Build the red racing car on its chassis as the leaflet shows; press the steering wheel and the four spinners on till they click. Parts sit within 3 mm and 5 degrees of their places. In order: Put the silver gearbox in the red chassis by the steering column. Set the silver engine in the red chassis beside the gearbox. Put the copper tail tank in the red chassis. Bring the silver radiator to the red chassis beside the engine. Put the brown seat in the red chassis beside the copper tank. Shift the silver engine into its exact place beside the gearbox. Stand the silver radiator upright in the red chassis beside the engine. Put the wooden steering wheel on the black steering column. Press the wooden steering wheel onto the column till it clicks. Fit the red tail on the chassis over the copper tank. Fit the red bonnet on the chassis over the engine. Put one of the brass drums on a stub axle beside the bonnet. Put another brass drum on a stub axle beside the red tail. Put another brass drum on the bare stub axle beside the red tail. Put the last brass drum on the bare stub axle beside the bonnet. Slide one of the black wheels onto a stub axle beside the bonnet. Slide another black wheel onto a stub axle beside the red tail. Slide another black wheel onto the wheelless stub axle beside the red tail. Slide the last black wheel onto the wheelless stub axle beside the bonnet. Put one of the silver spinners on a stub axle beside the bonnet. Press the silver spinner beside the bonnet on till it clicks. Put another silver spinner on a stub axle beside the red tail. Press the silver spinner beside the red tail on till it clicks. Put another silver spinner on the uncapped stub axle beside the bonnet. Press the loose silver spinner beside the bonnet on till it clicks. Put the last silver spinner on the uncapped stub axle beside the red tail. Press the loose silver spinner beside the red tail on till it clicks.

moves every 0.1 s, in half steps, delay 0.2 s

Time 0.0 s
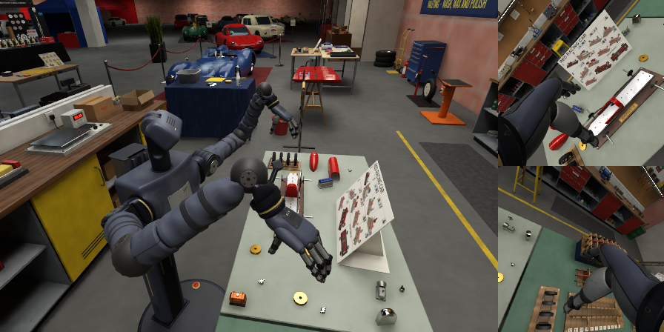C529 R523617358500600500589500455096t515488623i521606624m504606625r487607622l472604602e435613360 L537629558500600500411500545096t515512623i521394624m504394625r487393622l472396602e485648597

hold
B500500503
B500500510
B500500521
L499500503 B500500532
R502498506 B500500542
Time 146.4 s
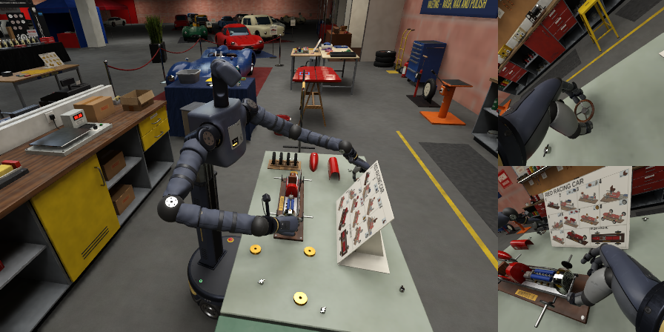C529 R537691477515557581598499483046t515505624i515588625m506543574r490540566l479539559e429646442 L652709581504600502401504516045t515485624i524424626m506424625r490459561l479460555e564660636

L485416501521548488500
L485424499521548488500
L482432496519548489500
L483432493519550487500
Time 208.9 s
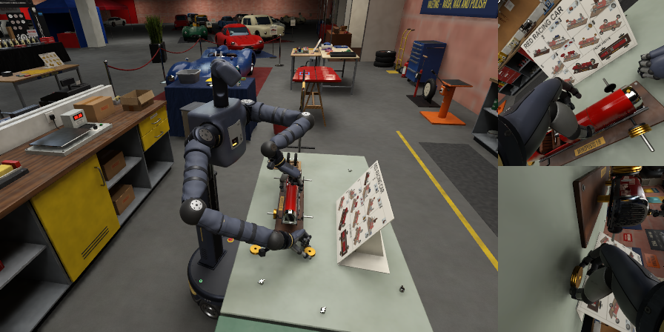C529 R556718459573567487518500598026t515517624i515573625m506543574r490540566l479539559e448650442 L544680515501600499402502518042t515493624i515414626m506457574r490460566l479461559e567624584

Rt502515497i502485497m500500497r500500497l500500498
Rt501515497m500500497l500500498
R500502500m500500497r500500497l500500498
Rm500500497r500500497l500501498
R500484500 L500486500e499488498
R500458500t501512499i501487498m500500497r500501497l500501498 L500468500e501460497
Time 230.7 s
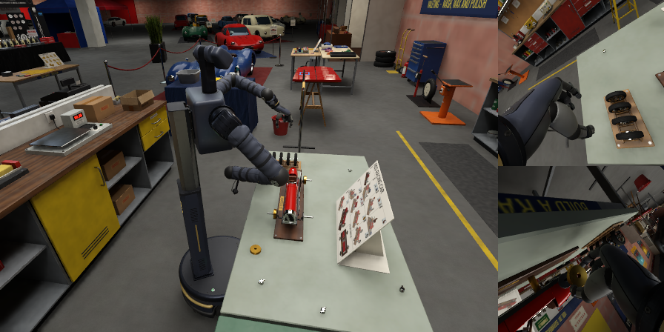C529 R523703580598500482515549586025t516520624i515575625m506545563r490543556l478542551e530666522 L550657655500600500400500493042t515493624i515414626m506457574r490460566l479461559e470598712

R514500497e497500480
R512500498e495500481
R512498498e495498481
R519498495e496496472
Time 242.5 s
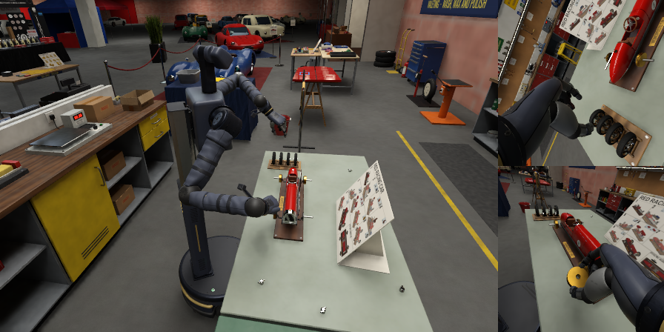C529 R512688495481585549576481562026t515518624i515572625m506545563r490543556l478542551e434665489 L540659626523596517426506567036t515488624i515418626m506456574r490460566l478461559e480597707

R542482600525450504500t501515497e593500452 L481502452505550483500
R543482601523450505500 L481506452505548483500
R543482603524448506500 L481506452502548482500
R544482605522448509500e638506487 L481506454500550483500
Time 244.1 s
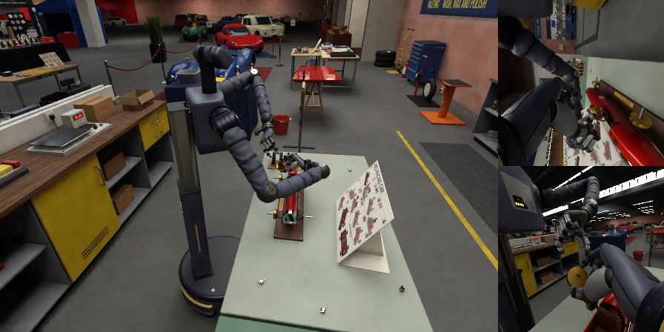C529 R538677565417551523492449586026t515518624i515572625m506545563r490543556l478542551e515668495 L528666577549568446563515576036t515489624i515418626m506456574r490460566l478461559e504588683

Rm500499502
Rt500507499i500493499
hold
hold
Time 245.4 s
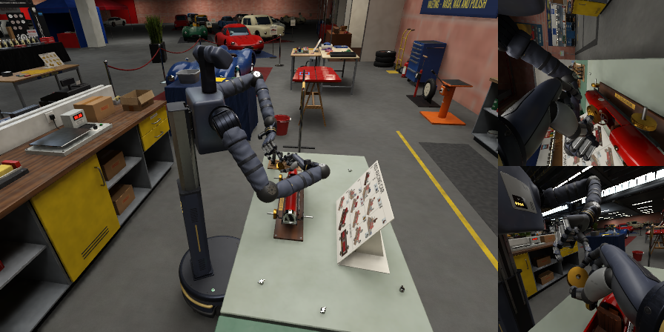C529 R538677566418552523493449586026t515517624i515573625m506544565r490543557l479541552e515667494 L530670573547567443567515573036t515489624i515418626m506456574r490460566l478461559e508590677

L513520483
L509516488
L506510492
L506508494
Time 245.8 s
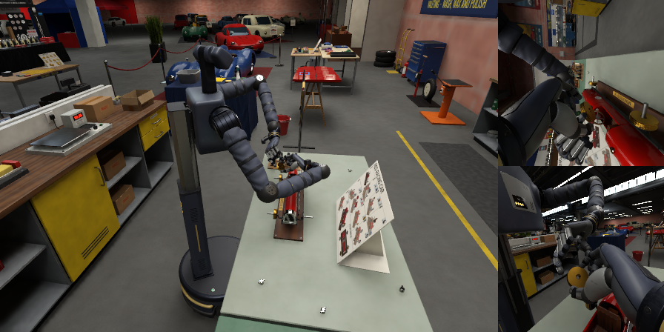C529 R538677565418552523493449586026t515517624i515573625m506544565r490543557l479541552e515667494 L534675569546568443567516573036t515489624i515418626m506456574r490460566l478461559e512595672

L506506494
hold
hold
hold
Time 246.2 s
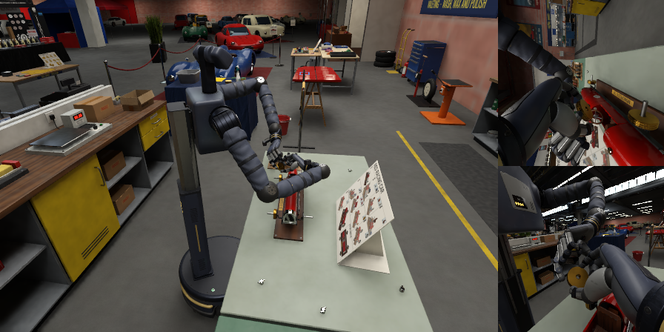C529 R538677565418552523493449586026t515517624i515573625m506544565r490543557l479541552e515667494 L536677567546568443567515573036t515489624i515418626m506456574r490460566l478461559e513597670

Lt500494500i500504500
hold
Li500505500
Lt500496500i500505500
Lt500496500i500506500
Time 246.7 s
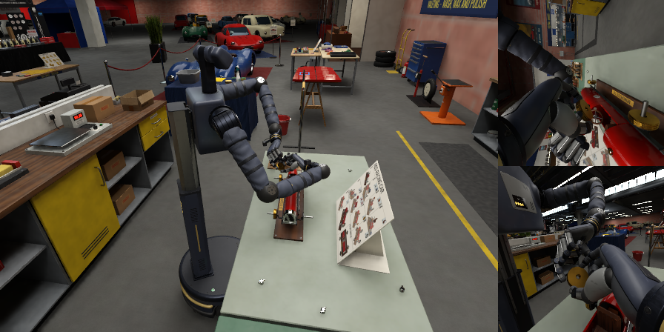C529 R538677565418552523493449586026t515517624i515573625m506544565r490543557l479541552e515667494 L536677567547568443567515573030t515484624i515421626m506456574r490460566l478461559e513597670

Li500506500
Lt500499500i500503500
Lt500493499i501508499m500500499r500500499l500500499
Lt501488497i502513497m500500497r500500497l501500497
Lt501486497i502515497
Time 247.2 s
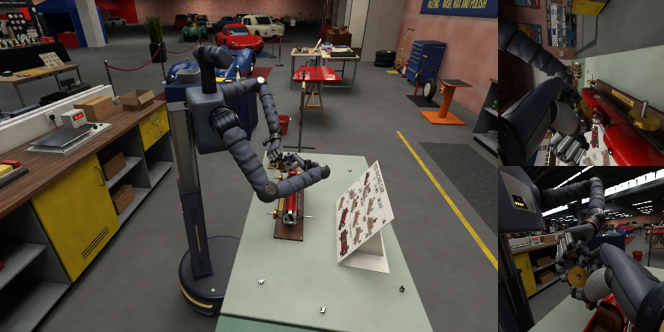C529 R538677565418552523493449586026t515517624i514573625m506544565r490543557l479541552e515667494 L536677567546568443567515573026t515482625i515425626m506456574r490460566l478461559e513597670

Lt501484497i502516496m500500497r500500497
Lm500500497r500500497l501499498
Lm500500497l501499498
Li501515497m500500497r500500497l500500498
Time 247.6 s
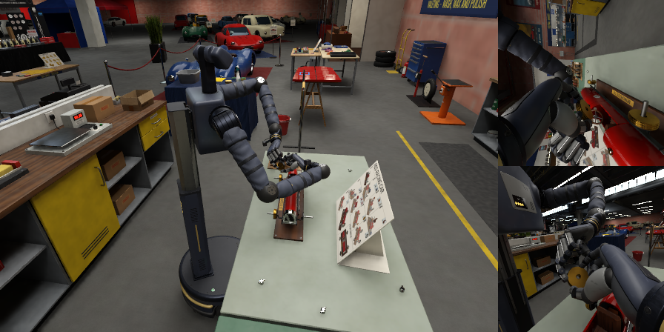C529 R538677566418552523493449586026t515518624i514573625m506544565r490543557l479541552e515667494 L536677567546568443567515573024t515481624i516427625m506456571r490460563l479461556e513597670

Lm500500497r500500497l500500498
Rt500503500i501496500
Rt500501500i500500501 Lm500500497r500499497l500499498
Rt500498500i500502500
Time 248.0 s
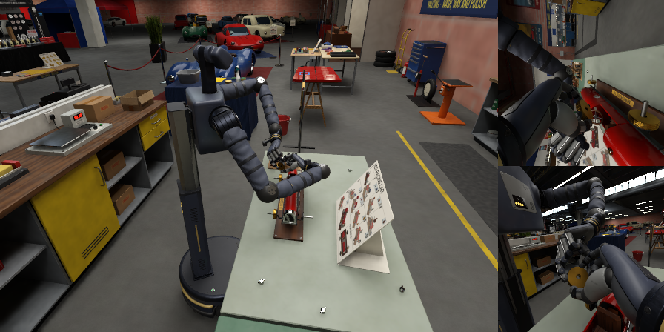C529 R538677565418552523493449586026t515518624i514573625m506544565r490543557l479541552e515667494 L536677567547568443567515573024t515481624i515427625m506456567r490460559l479460554e513597670

Rt500497500i500503500
Rt500496500i500504499 L500500500m500499498r499499499l500499499
Rt500495500i500506500m500500502r500500502l500499502
Rt500498500m500499505r500498504l501498503
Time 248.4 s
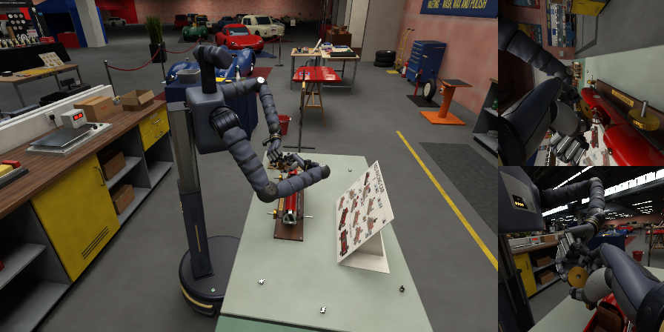C529 R538677565418552523493449586029t515515624i515576626m506544565r490543557l479542552e515667494 L536677567547568443567515573024t515481624i515426625m506456564r490459557l479459552e513597670

Rm500500506r500500504l500498505 Lr500498499
Rm500500506r500498505l500499504
Rm500500505r500499504l500500504
R504496501r500498503l500500502
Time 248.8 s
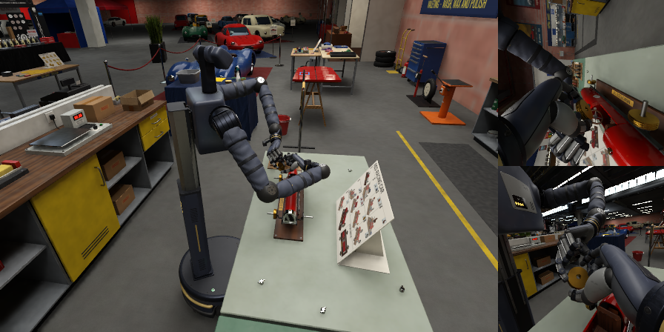C529 R538677565418552523493449586035t515512624i514581626m506544571r490542562l479539556e515667494 L536677567547568443567515573024t515481624i515426625m506455563r490457556l478458551e513597670

R512492498r500500502l500500502
R519488495r500500502
R525484493
R533478490e529480503
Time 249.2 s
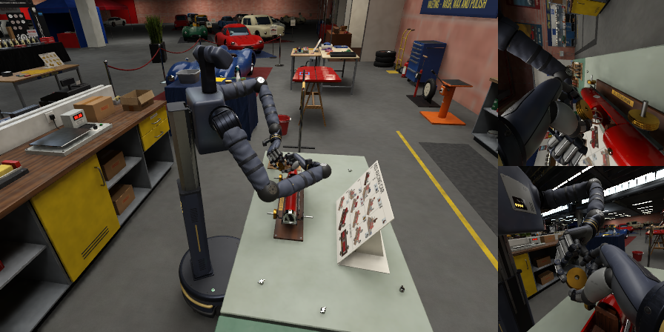C529 R540676565418552523493449586034t515513624i514581626m506543574r490540565l478539559e516667495 L536677567547568443567515573024t515481624i515426625m506455563r490457556l478458551e513597670

R544472486e542466498
R540474488e534472500
R519488495e516488503
hold
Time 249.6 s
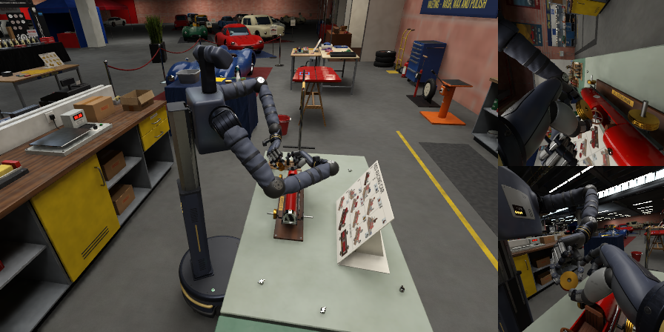C529 R548670563418552523493449586034t515513624i514581626m506543574r490540566l478539559e522663495 L536677567547568443567515573024t515481624i515426625m506455563r490457556l478458551e513597670

R498500501
hold
hold
hold
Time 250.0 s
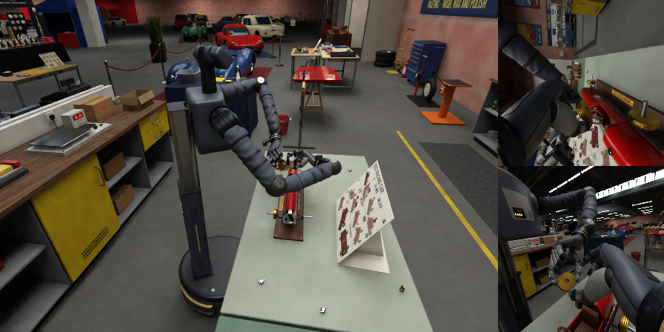C529 R549670562418552523493449586034t515513624i514581626m506543574r490540566l478539559e524661495 L536677567547568443567515573024t515481624i515426625m506455563r490457556l478458551e513597670

B501500494
B502500483
B504500471
R501500496 B505500460
L501500496 B507500450
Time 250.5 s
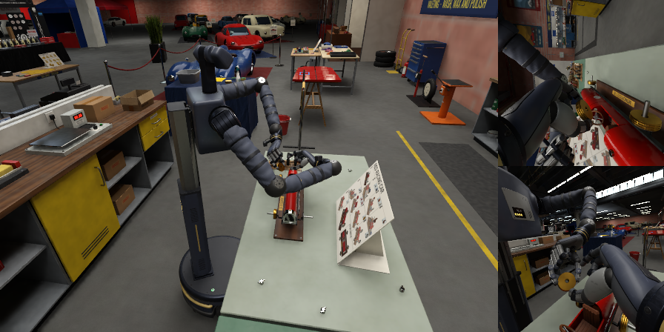C529 R549670560418552525494449586034t515513624i514581626m506543574r490540566l478539559e523661494 L536677565545568442568516571024t515481624i515426625m506455563r490457556l478458551e515597668

B508500441
R499500498 B509499435
B509499429
L499500498502502499500 B509499426
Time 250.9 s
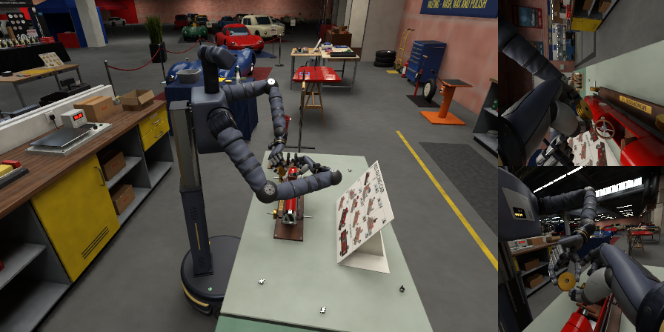C529 R548670545423552537507449586034t515513624i514581626m506543574r490540566l478539559e512661483 L536677551536568436578516561024t515481624i515426625m506455563r490457556l478458551e531597656

B510499424
L498500501500500500500 B510499425
L501500502 B510499427
B509499431
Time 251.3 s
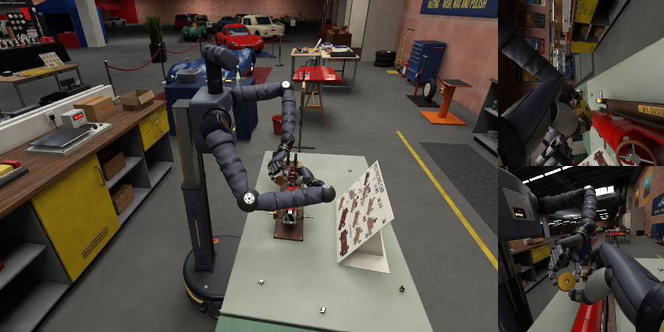C529 R542670522433552553526449582034t515513624i514581626m506543574r490540566l478539559e493661470 L531677531520568430590515541024t515481624i515426625m506455563r490457556l478458551e550596634

B509499436
B508499443
B506500452
B505500463
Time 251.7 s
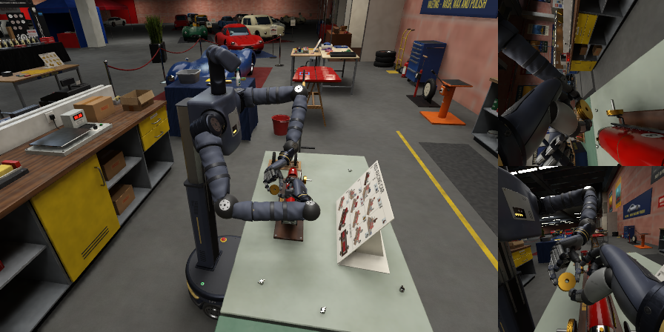C529 R532670502446552567544449574034t515513624i514581626m506543574r490540566l478539559e472661462 L523677513505568427597515521024t515481624i515426625m506455563r490457556l478458551e564597610

B504500473
R501498504 L501498504 B502500484
hold
R501500504 L501500504
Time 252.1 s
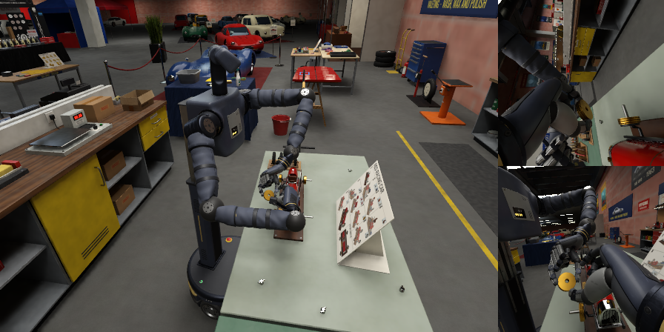C529 R524670491455551573552449568034t515513624i514581626m506543574r490540566l478539559e460661459 L517677504496568427598515509024t515481624i515426625m506455563r490457556l478458551e569597595

hold
hold
hold
hold
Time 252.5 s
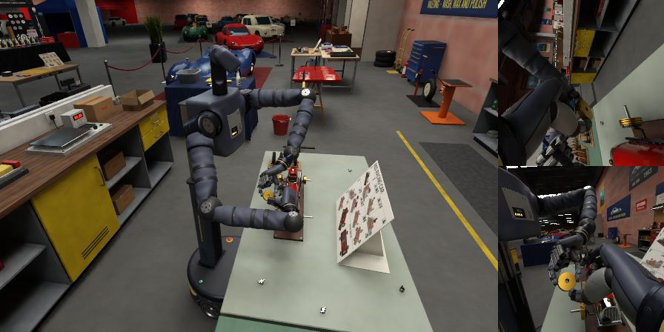C529 R523670491455552573553449568034t515513624i514581626m506543574r490540566l478539559e459661459 L516677504495568427599515508024t515481624i515426625m506455563r490457556l478458551e569596594

L504498501500498500500
L518490502500492500500
L537480504501482497500
L560468506503472497500
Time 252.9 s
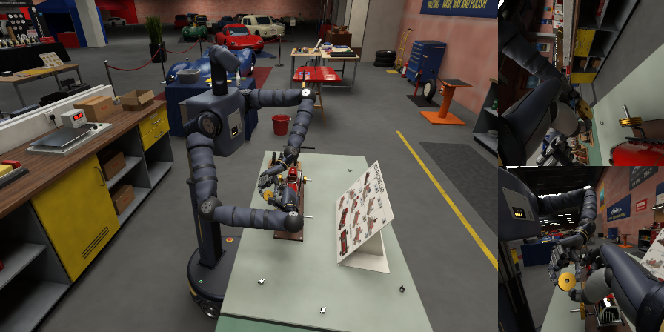C529 R523670491455551573553449568034t515513624i514581626m506543574r490540566l478539559e459661459 L517677504496568427598515508024t515481624i515426625m506455563r490457556l478458551e569597594

L579456514503462497500
L593444522502454499500
L603436533502450499500
L609430544501448497500
